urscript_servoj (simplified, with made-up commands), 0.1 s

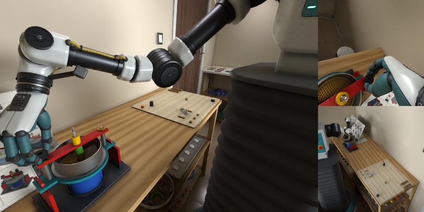R joints 36 24 71 49 -86 -52, 565 -338 179, 0 -1 -100, 67 74 -1, 22, tips 15 28 124, 24 65 125, 6 65 126, -9 40 60, -21 39 54. Torso joints 455. Base. Camera 535 41 425, -59 -69 -41, -76 65 2
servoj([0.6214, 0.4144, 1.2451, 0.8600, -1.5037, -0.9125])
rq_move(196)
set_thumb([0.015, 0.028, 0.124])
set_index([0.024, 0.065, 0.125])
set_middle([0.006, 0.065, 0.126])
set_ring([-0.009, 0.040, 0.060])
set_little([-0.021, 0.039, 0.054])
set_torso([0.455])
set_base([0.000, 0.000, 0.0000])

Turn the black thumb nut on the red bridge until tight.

servoj([0.4864, 0.3801, 1.4446, 0.6286, -1.3590, -0.4536])
rq_move(236)
set_thumb([0.016, 0.038, 0.122])
set_index([0.023, 0.062, 0.124])
set_middle([0.006, 0.059, 0.123])
set_ring([-0.009, 0.041, 0.057])
set_little([-0.021, 0.040, 0.052])
set_base([0.000, 0.000, 0.0002])
